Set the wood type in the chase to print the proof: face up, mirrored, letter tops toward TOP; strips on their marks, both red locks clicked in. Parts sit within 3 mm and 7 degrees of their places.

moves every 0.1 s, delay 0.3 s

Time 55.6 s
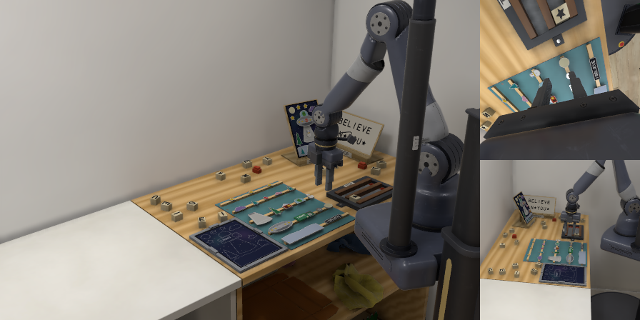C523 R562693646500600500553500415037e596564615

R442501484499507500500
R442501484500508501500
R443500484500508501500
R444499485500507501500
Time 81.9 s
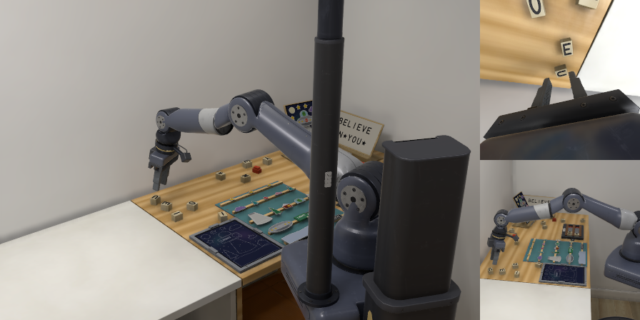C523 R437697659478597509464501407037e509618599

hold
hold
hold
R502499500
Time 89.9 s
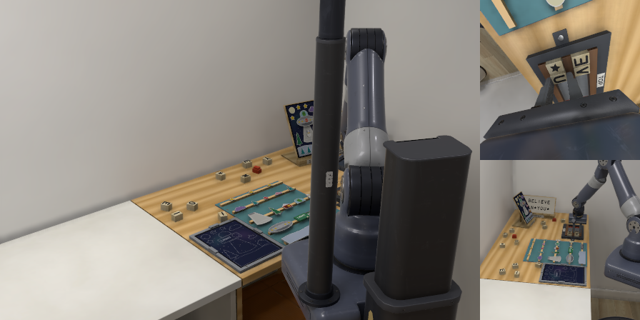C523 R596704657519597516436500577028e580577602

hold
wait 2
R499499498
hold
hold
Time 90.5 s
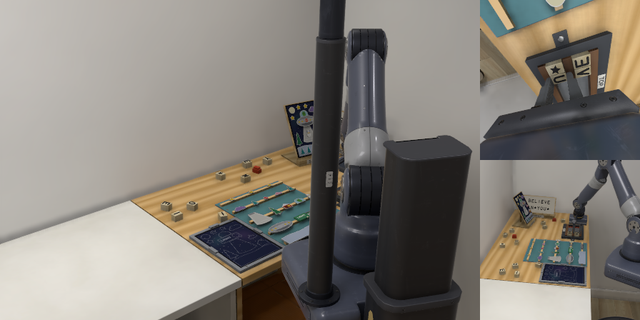C523 R596706657518597517436499577028e580578603

hold
R499499498500500500510
R499499498500500500509
hold
hold
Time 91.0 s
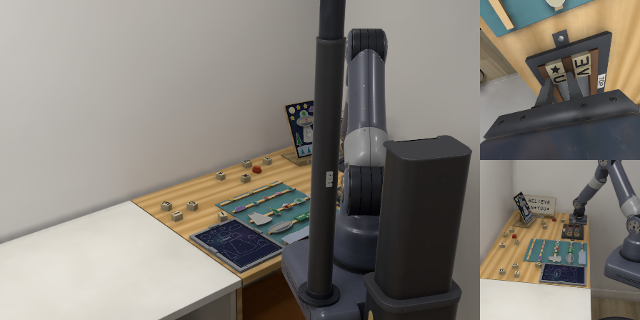C523 R596706657519597517436499577028e580578602

hold
hold
R499490497
R494480496
R481471494499499500500
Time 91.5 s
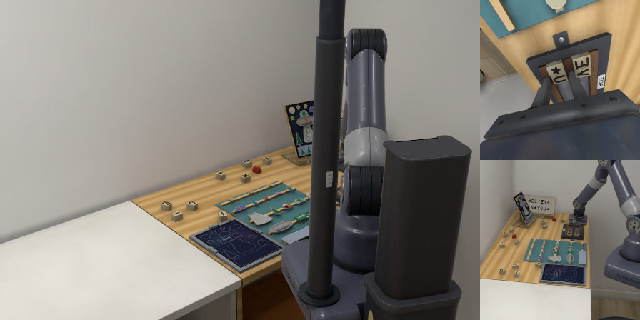C523 R596705657519597517436499577037e580578602

R466470493498498501500
R452479494498497501500
R444492495497496501500
R440499497497495502500
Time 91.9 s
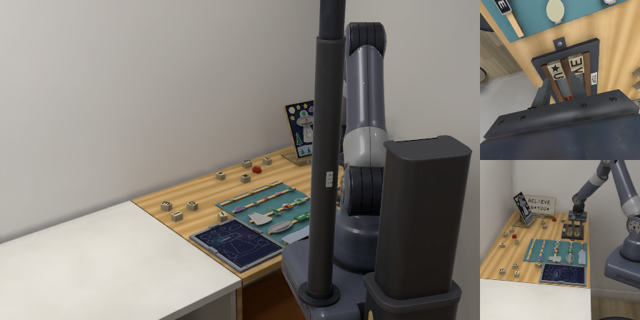C523 R590696655518597516435500576037e578573597

R441500497497495502500
R440501496497495502500
R441500497498495502500
R439500497498495502500
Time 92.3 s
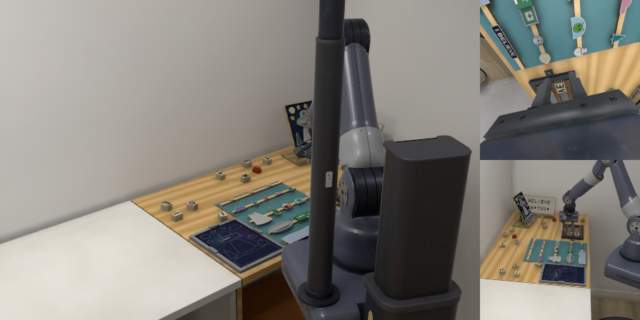C523 R566693654516598514431501572037e567570593

R440500497497495502500
R441500497497496503500
R442500497498496503500
R441500497498495502500
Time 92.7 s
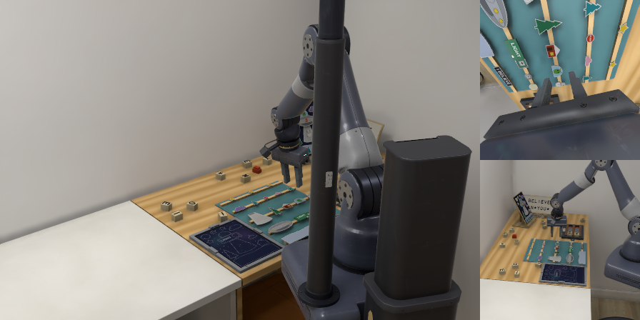C523 R540693653513599511426502567037e555573593

R440500497498495502500
R441499497498495503500
R441499497498495503500
R441499497498495503500
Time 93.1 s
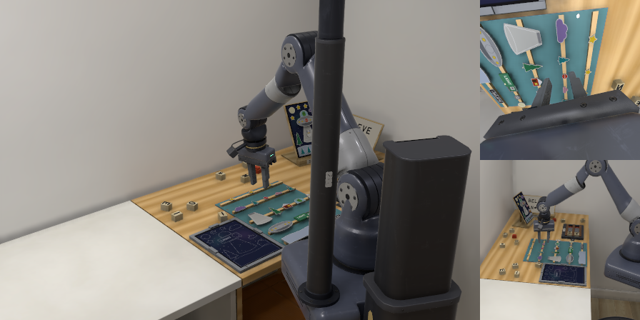C523 R514693652510599508421503561037e542578594

R441500497498495502500
R441500497498495502500
R442500497498495503500
R442499497498496503500
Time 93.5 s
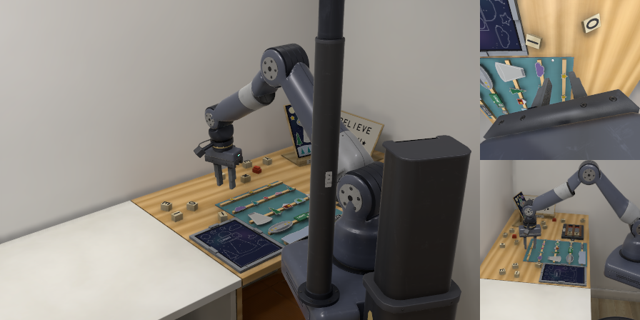C523 R487693651506600505417502556037e530586594

R443500497498496503500
R445504497498495503500
R452508497498496502500
R469514498499497502500
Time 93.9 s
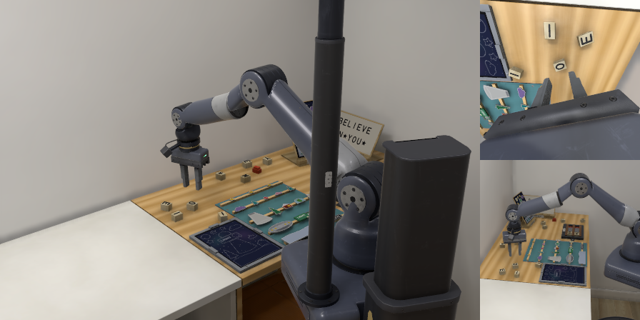C523 R461693650503600502413501550037e517599595

R488517500
R498510500
hold
R501498500
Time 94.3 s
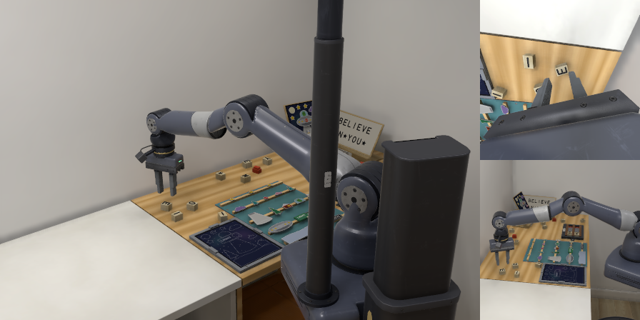C523 R444698649501600500411501545037e507618596

hold
R501500500
R500507500
R499513501
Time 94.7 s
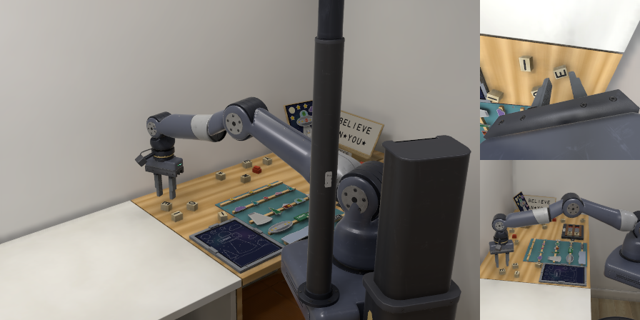C523 R444700649500600500411500545037e507620596

R500516500
R501514500
R501508499
hold
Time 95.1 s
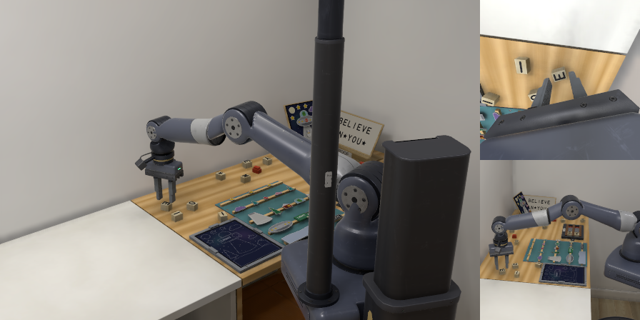C523 R443705650500600500411500545037e506623597

hold
hold
hold
hold
hold
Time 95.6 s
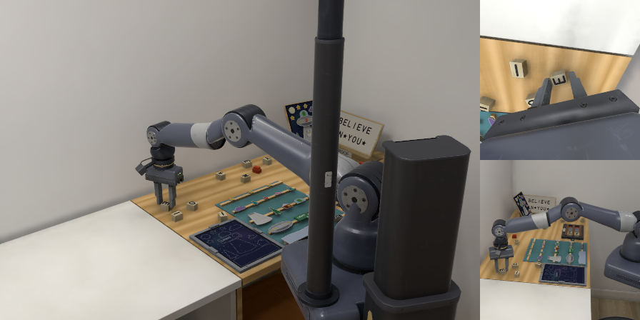C523 R443708650500600500411500545037e506625597

R502498500
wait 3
R501499499500500500483
hold
hold
R501499499
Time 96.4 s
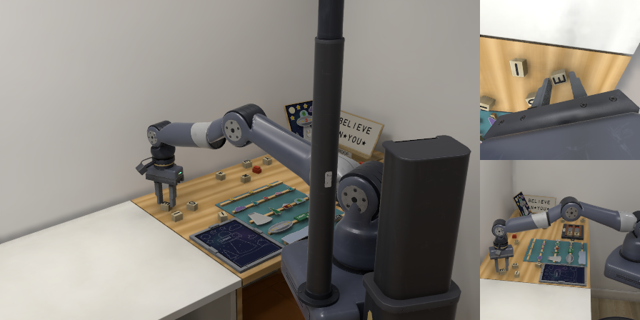C523 R444707650500600500411500545037e506625597

hold
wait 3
R501489499
R503478499
R514466501501501501500
